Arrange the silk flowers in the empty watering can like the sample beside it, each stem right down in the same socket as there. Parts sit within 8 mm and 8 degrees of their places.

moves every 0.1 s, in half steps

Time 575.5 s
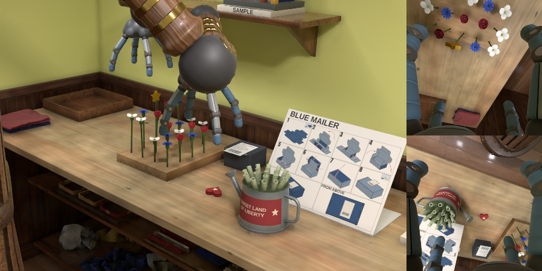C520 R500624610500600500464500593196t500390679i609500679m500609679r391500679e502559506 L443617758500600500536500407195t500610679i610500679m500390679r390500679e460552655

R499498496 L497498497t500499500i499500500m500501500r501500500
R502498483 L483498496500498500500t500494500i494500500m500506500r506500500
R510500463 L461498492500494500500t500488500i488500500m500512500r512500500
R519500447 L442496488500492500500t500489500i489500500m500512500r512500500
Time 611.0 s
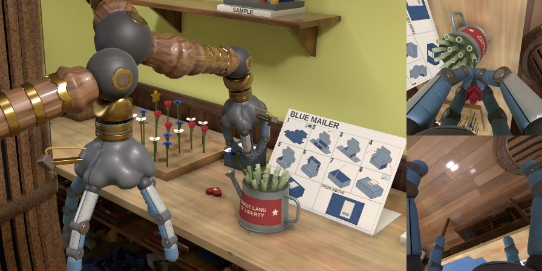C520 R465624461500600500549500587196t500390679i609500679m500609679r391500679e375572413 L534644609519596522494524403000t500510679i510500679m500490679r490500679e462549512

L502512508
L499512504
L496514501
L494516499
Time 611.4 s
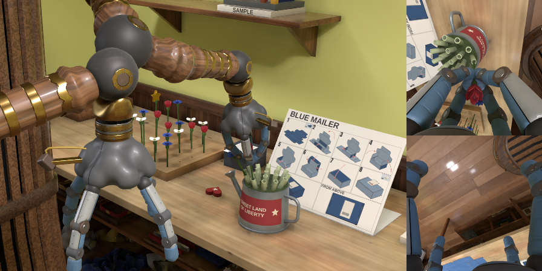C520 R465624461500600500549500587196t500390679i609500679m500609679r391500679e375572413 L534647609519596522494524403000t500510679i510500679m500490679r490500679e462551513

L492516500
L494516501
L499518504
L501518506
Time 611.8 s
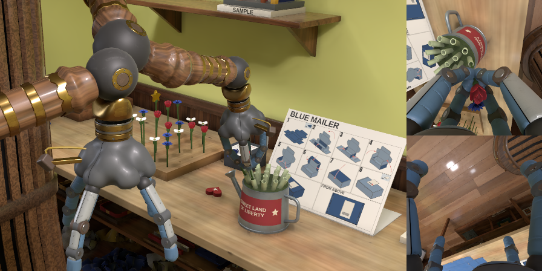C520 R465624461500600500549500587196t500390679i609500679m500609679r391500679e375572413 L533651609519596522494524403000t500510679i510500679m500490679r490500679e461553514

L501510506
hold
hold
hold
L498500502t500496498i494500497m500506497r506499497
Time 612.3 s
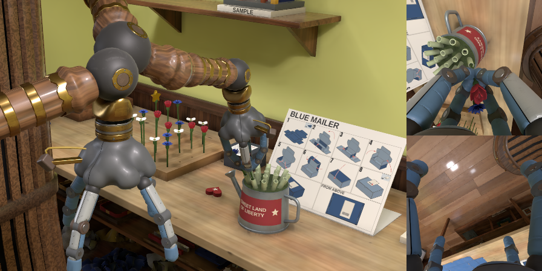C520 R465624461500600500549500587196t500390679i609500679m500609679r391500679e375572413 L534652609519596522494524403000t500510679i510500679m500490679r490500679e461554514

Lt500499500i499500500m500501500r501500500
Lt500501500i501500500m500499500r499500500
Lt500501499i502500499m500498499r499500499
Lt500502499i502500499m500498499r498500499
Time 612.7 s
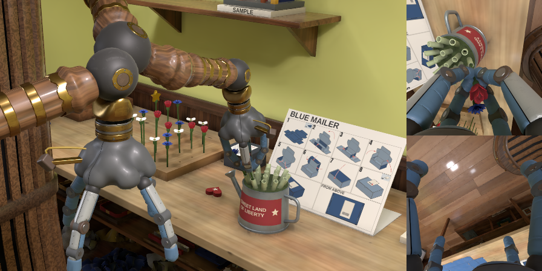C520 R465624461500600500549500587196t500390679i609500679m500609679r391500679e375572413 L534652609519596522494524403004t500512679i512500679m500488679r488500679e461554514

Lt500503500i503500500m500497500r497500500
Lt500508500i509500500m500492500r491500500
Lt500513500i513500500m500487500r487500500
Lt500513500i514500500m500486500r486500500
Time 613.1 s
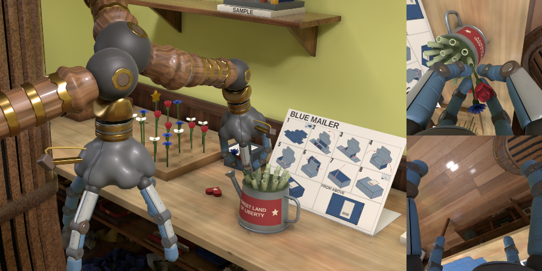C520 R465624461500600500549500587196t500390679i609500679m500609679r391500679e375572413 L534652609519596522494524403024t500522679i521500678m500479678r479500678e461554514

Lt500509500
hold
hold
Li501500500
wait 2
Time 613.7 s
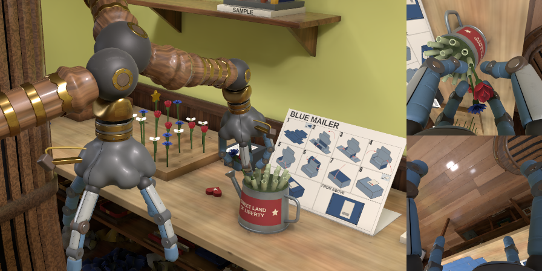C520 R465624461500600500549500587196t500390679i609500679m500609679r391500679e375572413 L534652609519596522494524403038t500529679i528500679m500471679r471500679e461554514

L512500487
L522500471
L526496462
L528494459
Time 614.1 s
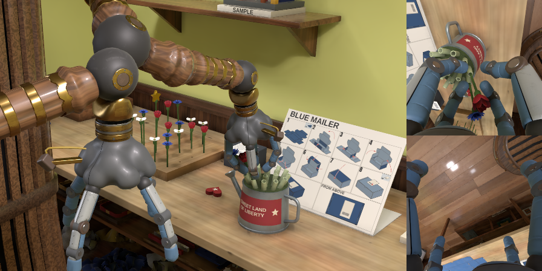C520 R465624461500600500549500587196t500390679i609500679m500609679r391500679e375572413 L538651602519596522494524403038t500529679i528500679m500471679r471500679e461551513

L528488459498498502500
L523478462497496505500t500502500i502500500m500499500r499500500e521450491
L503450475495492507500
L483426496496488509500t500502500i502500500m500498500r498500500
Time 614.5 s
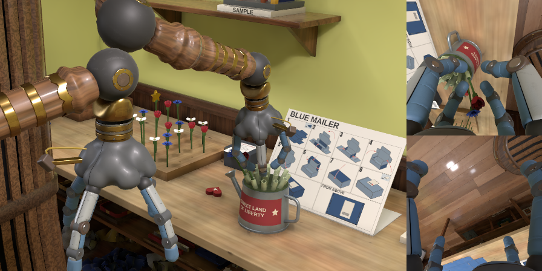C520 R466624461500600500549500587196t500390679i609500679m500609679r391500679e375572413 L541643595514597521497521402040t500530679i530500679m500471679r471500679e464540511

L460428525494488510500
L448444552493490508500t500501500i502500500m500498500r498500500
L440464574493492506500t500501500
L439482585495492505500t500502500i502500500m500498500r498500500
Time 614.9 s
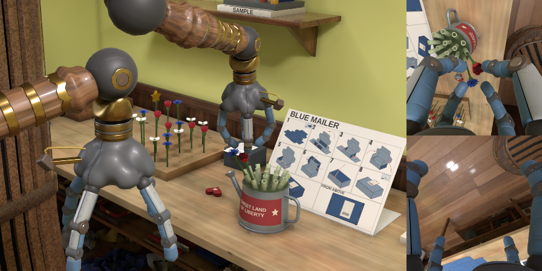C520 R465624461500600500549500587196t500390679i609500679m500609679r391500679e375572413 L529632606508598517503517401043t500532679i532500679m500469679r469500679e469532511

L438496591495492505500e559516526
L438502593495494505500m500498500
L440508593495494505500i501500500r499500500
L440512593497494503500t500501500i501500500r499500500
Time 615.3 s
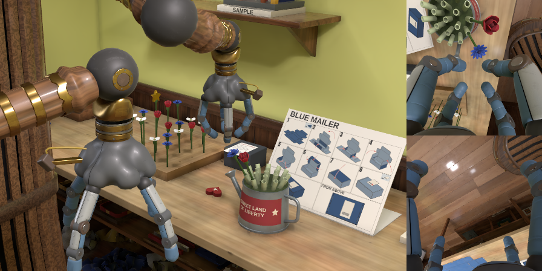C520 R465624461500600500549500587196t500390679i609500679m500609679r391500679e375572413 L516633626504599514508513401047t500533679i533500679m500467679r467500679e483539518

L440516593497494503500
L442518592497494503500
L444520592497494503500
L444520592496496501500
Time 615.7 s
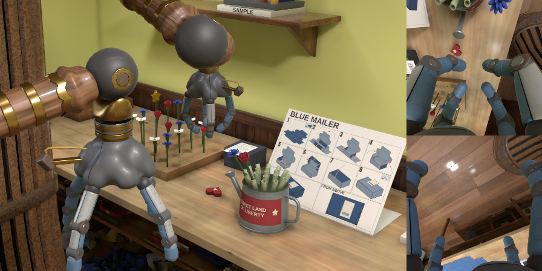C520 R465624461500600500549500587196t500390679i609500679m500609679r391500679e375572413 L504637645502599511511511401048t500534679i533500679m500467679r467500679e499553533

L443522594496496501500e567564594
L443524594497494503500
L444524592497494503500
L446524591496496501500
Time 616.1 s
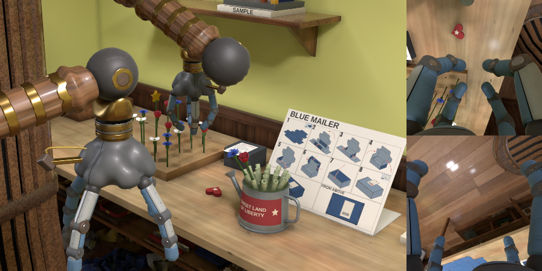C520 R466624461500600500549500587196t500390679i609500679m500609679r391500679e375572413 L491643665500600508515508401048t500534679i533500679m500467679r467500679e512568556

L444524592496496501500
L444524592498496500500
L446526589498496500500
L446528589498496500500
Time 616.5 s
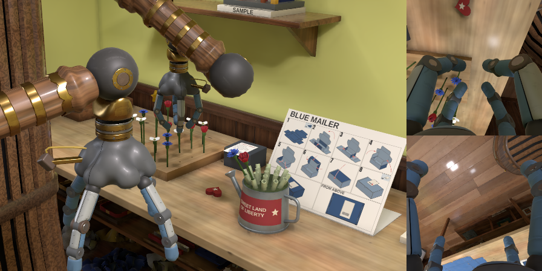C520 R465624461500600500549500587196t500390679i609500679m500609679r391500679e375572413 L479649685499600505518505402048t500534679i534500679m500467679r467500679e517582582

L446528589498496500500
L446530589498496500500
L446532589500494500500e487534601
L447534587500494500500e482528596
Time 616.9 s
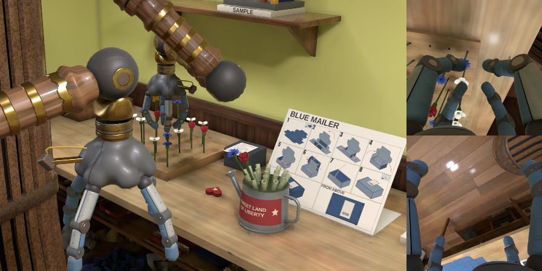C520 R466624461500600500549500587196t500390679i609500679m500609679r391500679e375572413 L468656704498600503522503402048t500534679i534500679m500467679r467500679e515592608

L452536580500496500500e475526585
L458538570500496500500e474524571
L470538549e481516547
L484534528502498500500
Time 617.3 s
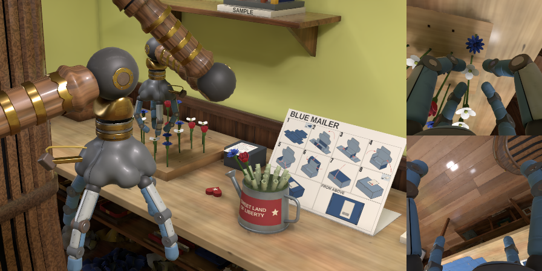C520 R466624462500600500549500587196t500390679i609500679m500609679r391500679e375572413 L460664718498600501524501403048t500534679i534500679m500467679r467500679e509597625

L494518511
L498504502
hold
hold
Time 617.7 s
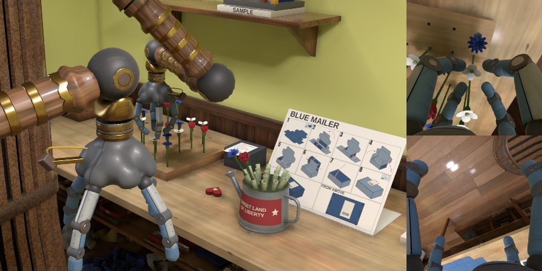C520 R466624461500600500549500587196t500390679i609500679m500609679r391500679e375572413 L459666719498600502524502403048t500534679i534500679m500467679r467500679e508598626

hold
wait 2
L498500498
hold
hold
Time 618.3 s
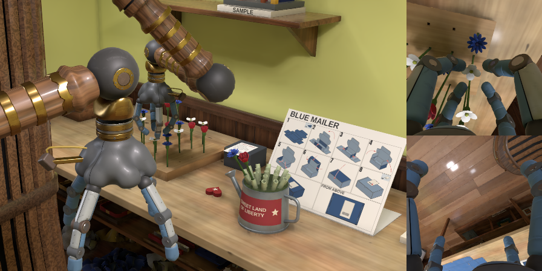C520 R466624461500600500549500587196t500390679i609500679m500609679r391500679e375572413 L459666718498600502524502403048t500534679i534500679m500467679r467500679e508598626

L498498500
hold
L498506500
L498520502498500498500
L498534502t500499500
L497544503
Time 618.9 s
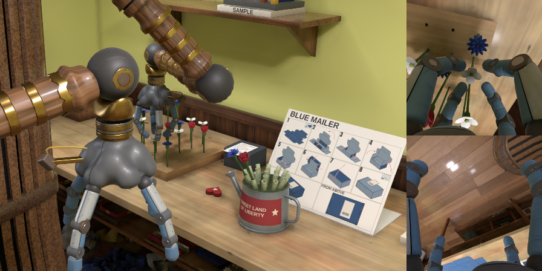C520 R466624461500600500549500587196t500390679i609500679m500609679r391500679e375572413 L459670719499600501524501403048t500534679i534500679m500467679r467500679e507599626

L497548503t500495500i495500500m500505500r505500500
L497550503t500498499i496500499m500504499r504500499
L495546503t500495498i491500497m500509497r509500497
L495536503t500498500i498500500m500501500r502500500
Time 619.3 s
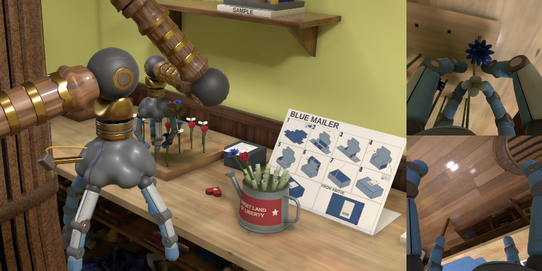C520 R466624461500600500549500587196t500390679i609500679m500609679r391500679e375572413 L459681719499600501524501403039t500530678i529500678m500471678r471500678e504602626

L497524503t500493501i494500501m500505501r506500501
Lt500491502i491500502m500508502r509500502
Lt500489500i489500500m500511500r511500500
Lt500498499i496500498m500503498r504500498
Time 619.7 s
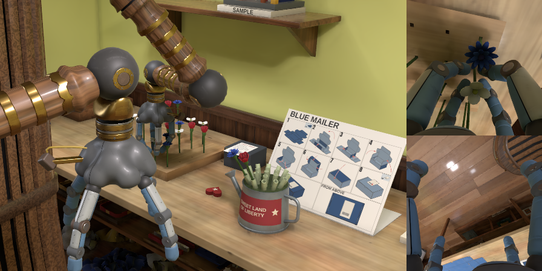C520 R466624461500600500549500587196t500390679i609500679m500609679r391500679e375572413 L459684720499600501524501403022t500520679i520500679m500479679r480500680e503602626

Lt500494497i492500496m500508496r509500496
Lt500496500i496500500m500504500r504500500
Lt500497501i498500502m500501502r502500502
Lt500498502i499500502m500501502r502500502
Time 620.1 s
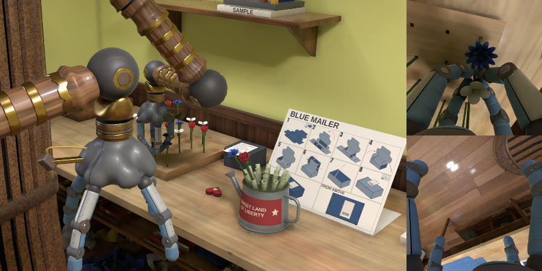C520 R466624461500600500549500587196t500390679i609500679m500609679r391500679e375572413 L459684720499600501524501403012t500515678i515500678m500484678r485500678e503602626

Lt500496501i496500501m500504501r504500501
Lt500495500i495500500m500505500r506500500
Lt500494499i494500499m500506499r506500499
Lt500494499i493500499m500506499r507500499
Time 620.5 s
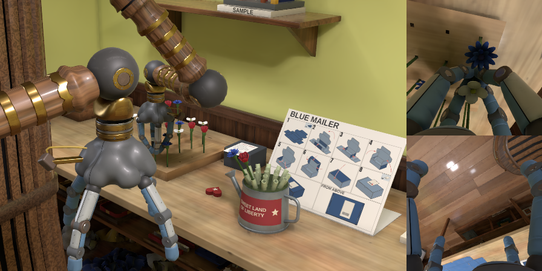C520 R466624461500600500549500587196t500390679i609500679m500609679r391500679e375572413 L459684720499600501524501403005t500512680i512500680m500487679r488500680e503602626

Lt500494499m500506500r504500499
Lt500497498i494500496m500505497r506500496
L498492500t500495496i490500493m500510493r511500493
L498482500t500492494i486500491m500513491r515500491e510492500
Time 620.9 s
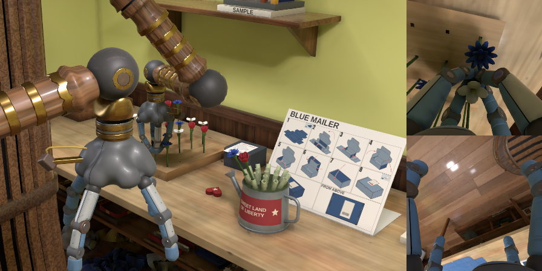C520 R466624461500600500549500587196t500390679i609500679m500609679r391500679e375572413 L459683720499600501524501403001t500510679i511500680m500489679r490500680e503602626

L498470500i487500492r514500492e514488499
L498460500m500511493
L500456498
L498460498
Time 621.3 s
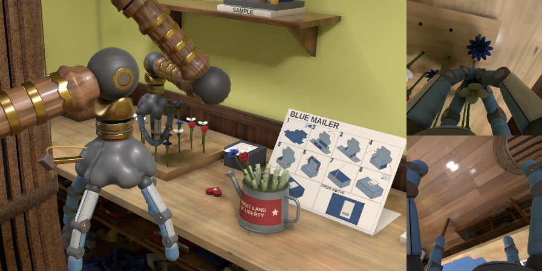C520 R466624461500600500549500587196t500390679i609500679m500609679r391500679e375572413 L459675719499600501524501403001t500509679i510500679m500489678r491500679e506600626

L498476500
hold
hold
hold
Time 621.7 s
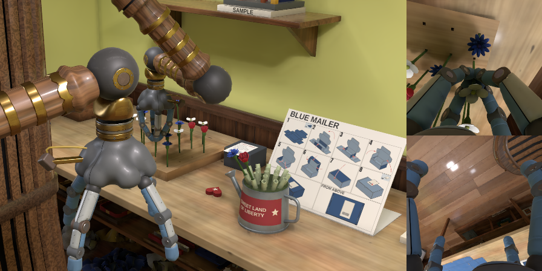C520 R466624461500600500549500587196t500390679i609500679m500609679r391500679e375572413 L459672719499600501524501403000t500509678i510500679m500489678r491500679e506600627

L499482484498508498500
L501466465496516499500
L508460441495522497500
L516460421495524495500e511494436
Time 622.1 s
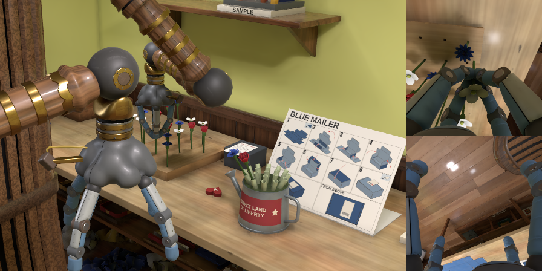C520 R466624462500600500549500587196t500390679i609500679m500609679r391500679e375572413 L460666710500600499511499401000t500509678i510500679m500489678r491500679e507600621

L528462410494526491500e517486425
L541466407494528489500e515482419
L550468409495528487500e519472418
L555470412495528487500e542446428
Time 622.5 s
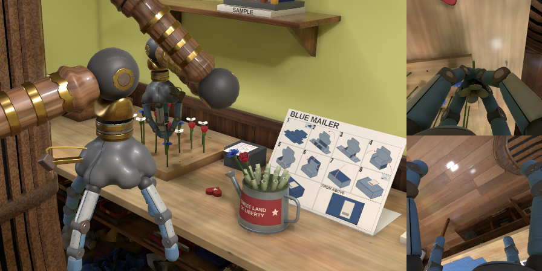C520 R466624461500600500549500587196t500390679i609500679m500609679r391500679e375572413 L470658690508600496490497401000t500509678i510500679m500489678r491500679e510596603

L559472414495528487500e542440428
L564474417497528486500e521452418
L564474417497528484500e505460411
L564474417499528484500e499458410
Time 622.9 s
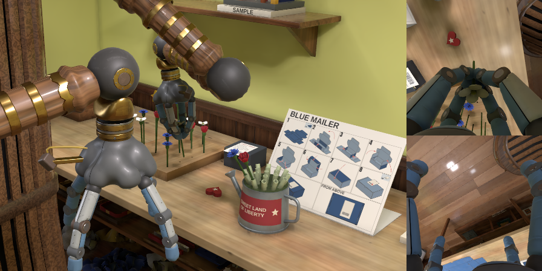C520 R466624461500600500549500587196t500390679i609500679m500609679r391500679e375572413 L484652671517598492469498405000t500509678i510500679m500489678r491500679e515585585

L564474419501528484500t500493496i488499493r513499492e494454407
L567476420501526484500
L569476422501526484500
L569478424502526483500
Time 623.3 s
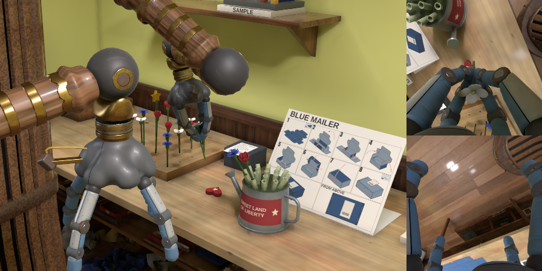C520 R465624461500600500549500587196t500390679i609500679m500609679r391500679e375572413 L500647653527596490451505413000t500509678i510500679m500489678r491500679e513575565

L572480425504526483500
L572484425504526483500e467448413
L569488430506524482500e465450422
L565496441506522482500e456466430
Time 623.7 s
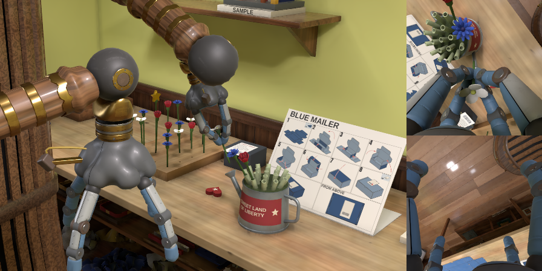C520 R465624461500600500549500587196t500390679i609500679m500609679r391500679e375572413 L516644636537592488436516424000t500509678i510500679m500489678r491500679e505565546

L550506458505518485500e448498450
L532512479505512487500e456512468
L515510493503506493500
hold
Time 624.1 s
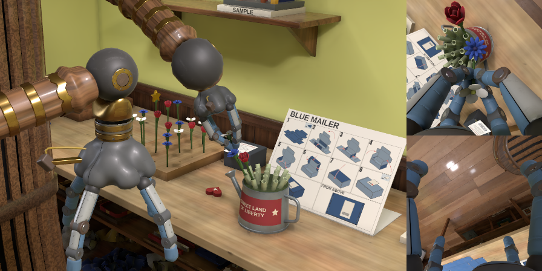C520 R465624461500600500549500587196t500390679i609500679m500609679r391500679e375572413 L523645631542590488432523430000t500509678i510500679m500489678r491500679e497565538

L501500504500500498500
hold
Li488498493m501512493
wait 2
L499500504
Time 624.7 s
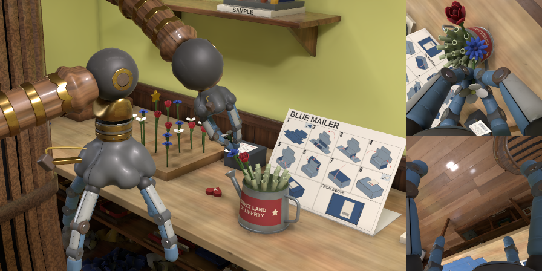C520 R465624461500600500549500587196t500390679i609500679m500609679r391500679e375572413 L523645631543589488432523430000t500509678i510499679m500489678r491500679e497565538

L499500506
hold
hold
hold
L500506500502500500500
